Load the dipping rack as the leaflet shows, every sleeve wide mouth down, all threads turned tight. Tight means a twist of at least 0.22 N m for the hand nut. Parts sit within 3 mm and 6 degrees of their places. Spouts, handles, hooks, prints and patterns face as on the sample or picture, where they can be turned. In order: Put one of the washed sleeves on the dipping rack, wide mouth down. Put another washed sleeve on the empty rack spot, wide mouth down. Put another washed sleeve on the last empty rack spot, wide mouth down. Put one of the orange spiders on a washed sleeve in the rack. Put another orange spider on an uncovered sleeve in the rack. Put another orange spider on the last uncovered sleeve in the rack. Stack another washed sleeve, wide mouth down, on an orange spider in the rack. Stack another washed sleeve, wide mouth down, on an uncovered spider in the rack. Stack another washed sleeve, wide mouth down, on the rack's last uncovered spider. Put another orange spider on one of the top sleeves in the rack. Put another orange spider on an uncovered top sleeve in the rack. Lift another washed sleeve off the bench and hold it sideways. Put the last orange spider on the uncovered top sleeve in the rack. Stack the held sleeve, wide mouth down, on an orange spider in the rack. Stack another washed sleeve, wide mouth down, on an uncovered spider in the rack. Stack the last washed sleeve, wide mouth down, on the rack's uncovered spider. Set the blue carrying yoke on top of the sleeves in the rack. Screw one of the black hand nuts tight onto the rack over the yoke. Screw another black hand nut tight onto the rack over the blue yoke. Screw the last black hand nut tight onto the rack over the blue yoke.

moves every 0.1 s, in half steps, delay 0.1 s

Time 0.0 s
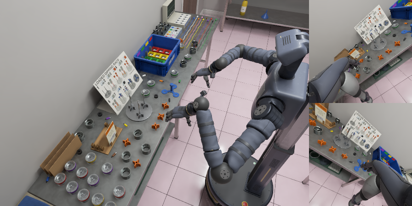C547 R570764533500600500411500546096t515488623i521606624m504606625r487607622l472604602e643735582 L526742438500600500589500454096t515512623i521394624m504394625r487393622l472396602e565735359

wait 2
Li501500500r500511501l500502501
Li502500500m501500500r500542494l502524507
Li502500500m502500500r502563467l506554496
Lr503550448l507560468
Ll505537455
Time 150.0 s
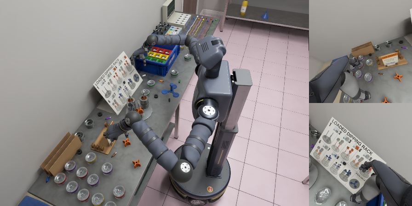C547 R468763599497599490404500529080t515500624i524594626m507594625r490540566l478539560e571736623 L440748427501599510600500491080t515501624i523406625m506406626r490460566l479461560e511722362

L501500502 B500500422
B501500423
L502500499500502500500 B501500427
L499500498 B501500432
B501500439
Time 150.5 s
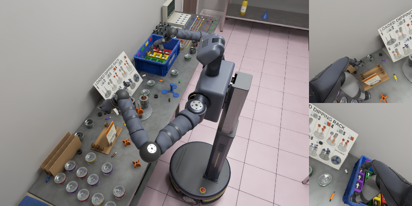C547 R502763625495599491415500552080t515500624i524594626m507594625r490540566l478539560e604736622 L431748466503599510594500465080t515501624i523406625m506406626r490460566l479461560e485722382

B501500448
B501500458
L501500497500498500500 B500500469
R497498497 B500500482
L499500496
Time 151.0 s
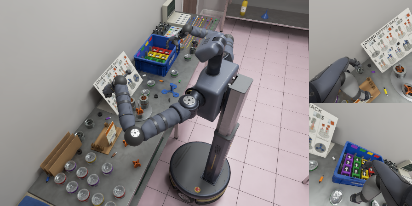C547 R529764637493599492426500567080t515500624i524594626m507594625r490540566l478539560e629736616 L430748494505599509586500449080t515501624i523406625m506406626r490460566l479461560e468722401

R495498498 L498500494
R497500499
hold
hold
R515512518503506497500
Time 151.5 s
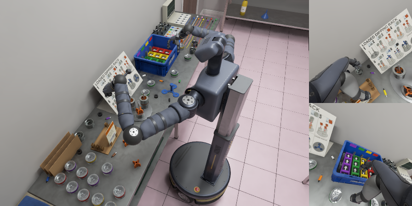C547 R530763637493599492426500568080t515500624i524594626m507594625r490540566l478539560e630736616 L430748495505599509586500448080t515501624i523406625m506406626r490460566l479461560e468722402

R530526536505514492500
R543538555507518489500
R552542566509520488500
R557544575509520488500
R559542576507518489500
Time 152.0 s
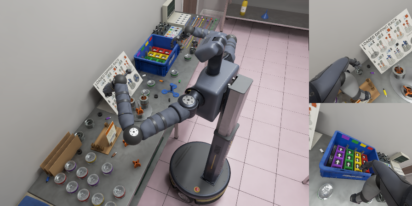C547 R541772651501600498437502577080t515500624i524594626m507594625r490540566l478539560e634735614 L430748495505599509586500448080t515501624i523406625m506406626r490460566l479461560e468722402

R558538577507518489500
R556536578507516491500
R554538578507514491500
R556536580507514491500
R554536580507514491500
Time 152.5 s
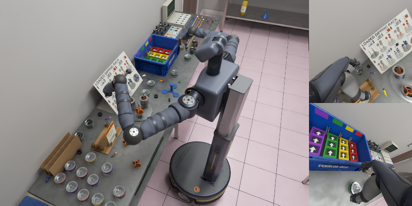C547 R556782672510599503449502586080t515500624i524594626m507594625r490540566l478539560e636736613 L430748495505599509586500448080t515501624i523406625m506406626r490460566l479461560e468722402

R555536582505514492500
R553536581505512492500
R553536581505512492500
R550540580507512491500e469514509
R550542580507512489500
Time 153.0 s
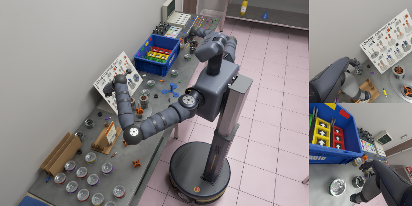C547 R570791692518598506459502591080t515500624i524594626m507594625r490540566l478539560e632739614 L430748495505599509586500448080t515501624i523406625m506406626r490460566l479461560e468722402

R544548575507512489500
R536556564507512489500
R522554539505510492500
R508546516504506494500
R501526504
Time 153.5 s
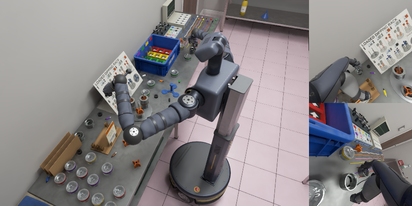C547 R581805710527596507470501595080t515500624i524594626m507594625r490540566l478539560e620746617 L430748495505599509586500448080t515501624i523406625m506406626r490460566l479461560e468722402

hold
hold
hold
R498518501
R498538501t500504500i500496500m500496500
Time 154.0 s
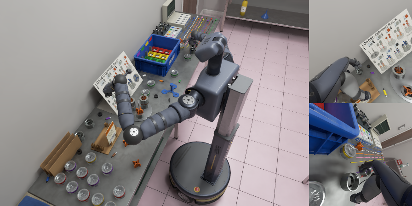C547 R582808710528595509471500596080t515500624i524594626m507594625r490540566l478539560e618748616 L430748495505599509586500448080t515501624i523406625m506406626r490460566l479461560e468722402

R498546501t500505500i499498500m500498500
R500540500t500515501i499493501m500493500r500500498l501501498
R500534500t500504500i500498500m500498500r500500501l501500500
R499526498t500497500r500500501
R500514500503500501500i500502499l500500501
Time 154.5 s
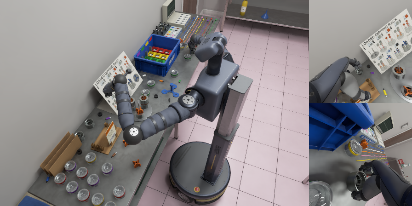C547 R581818710529595508471501596065t515509625i523588626m507589625r490540565l479539559e614752616 L430748495505599509585500448080t515501624i523406625m506406626r490460566l479461560e468722402

hold
hold
Rt500503500i500495500m500496500
Rt500510500i500487500m500488500
Rt500510500i500487500m500488500
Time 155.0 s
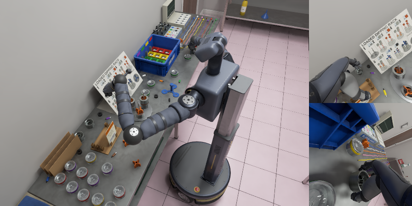C547 R581820710528596509471499596062t515507625i524584625m507585626r490540566l479539560e614752615 L430748495505599509586500448080t515501624i523406625m506406626r490460566l479461560e468722402

Rt500510500i500495500m500495500
Rt500505500
Rt501518498i499493499m499493498r500500497l500500498
Rt502529495i499487498m499486496
Rt502532494i499485498m499485496r500500497l501500497
Rt502533494i499482498m500482496r500500497
Rl501501497
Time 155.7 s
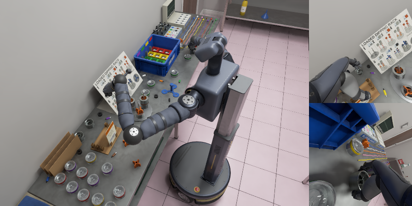C547 R581820710528596509471499596056t516510625i524581625m506582625r490540562l479539557e614752615 L430748495505599509586500448080t515501624i523406625m506406626r490460566l479461560e468722402

Rt501533493r500500497
Rr500500497l500500498
Rl500500498
R500494500r499501497l500500498 L501500502
R500470500 L505500515502494493500
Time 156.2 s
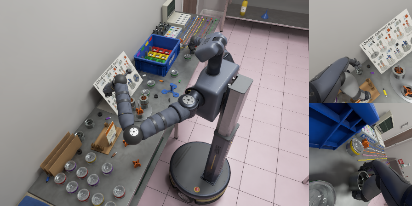C547 R581820710528596509471499596056t515510625i524580626m506581625r491540559l479540553e614752615 L430748495505599509586500448080t515501624i523406625m506406626r490460566l479461560e468722402

R497440499499500503500l500501498 L512502532505490483500
R495414493494502513500 L517502547506486476500
R487404481490506525500t502533493i498483497r500501499l500501499 L520504556507482472500
R474408463486506533500e554458497 L522504560506480470500
R459420445484504533500e552462496 L522504560506480470500
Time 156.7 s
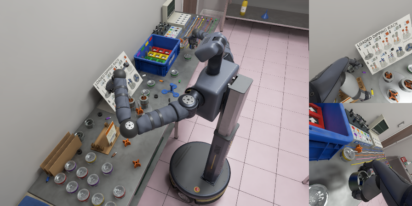C547 R579802708516599504473500596056t515510625i524580626m507581626r490542556l478541551e621746616 L435748507522596515590486459080t515501624i523406625m506406626r490460566l479461560e462721411

R448434432484504531500r500501499 L520504563508480469500
R441444425484504531500 L520506563507480468500
R438454422483504530500 L522506560508480469500
R437458421485504529500 L522504560508480469500e487498547
R434464417484502527500 L524504561508480469500
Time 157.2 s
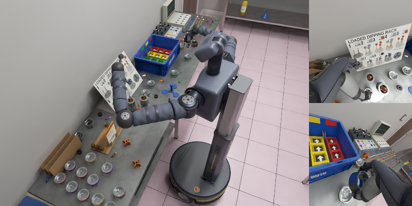C547 R561787686485598489476507597056t515510624i524580625m506581626r490543556l478541551e635738614 L442749526547583529588459475080t515501624i523406625m506406626r490460566l479461560e456721429

R434466417484502527500 L524506561508480469500
R432470418484502527500 L524508560508480469500
R433472420485502524500 L522506560508480469500
R432474418485502524500 L522504560508480469500
R432474418485502524500 L524506561506480470500
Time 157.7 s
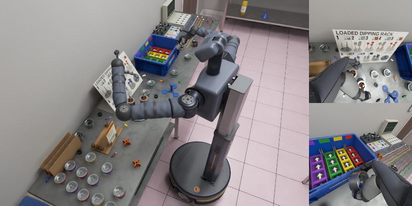C547 R542779664463590477475514596056t515510624i524580625m506581626r490543556l478541551e638737613 L449750544562565544576436487080t515501624i523406625m506406626r490460566l479461560e454724442

R432474418484500525500 L526506561506480470500
R432476418484500525500t504534493 L526506561508480469500
R432478418484502525500e487508505 L524506560508480469500e503514537
R430476419484502525500e483510506 L524508560508480469500e503514539
R433476420484500525500 L526508561508480469500e503520539
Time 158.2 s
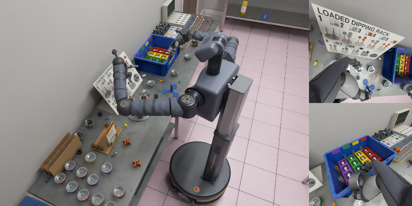C547 R525773644445576466473522594055t515510624i524580625m506581626r490543556l478541551e636739613 L455751560568545558558419494080t515501624i523406625m506406626r490460566l479461560e454728451

R433478420482500526500 L526506561508478469500e505522537
R431478421482502526500 L526506561508480469500e506524540
R430476419482502526500 L528506560508480469500e507524538
R431472421480502526500 L526506561506480470500e509522537
R431474421478502527500 L525506557507482472500e509518537
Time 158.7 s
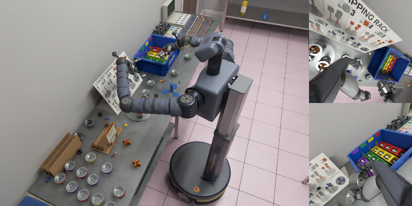C547 R505767622429555456468530590055t515510624i524580625m506581626r490543556l478541551e628745614 L462752577565521573534406497080t515501624i523406625m506406626r490460566l479461560e455734462

R431472421479502529500 L520506544506484476500e508518527
R433472420477502530500 L515504531505488483500
R435470426477502530500 L507500514
R439470431479504529500
R453476447483504523500t505534493i498483497
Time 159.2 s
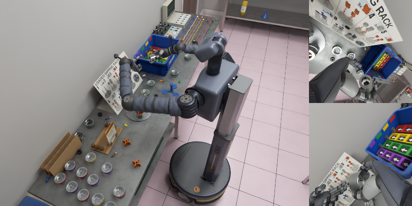C547 R485758599416521449460539583055t515510624i524580625m506581626r490543556l478541551e611763611 L466753587559508580519402496080t515501624i523406625m506406626r490460566l479461560e457738468

R469482462486502516500
R485488482493500509500
hold
hold
hold
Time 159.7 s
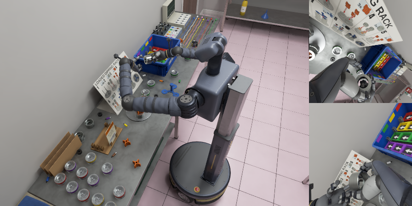C547 R480755594415511449457541581056t515510625i523580625m506581626r490543556l478541551e606768609 L466753587559508580519402496080t515501624i523406625m506406626r490460566l479461560e457738468

hold
hold
R501498497
L504500499
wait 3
L517502507501498497500
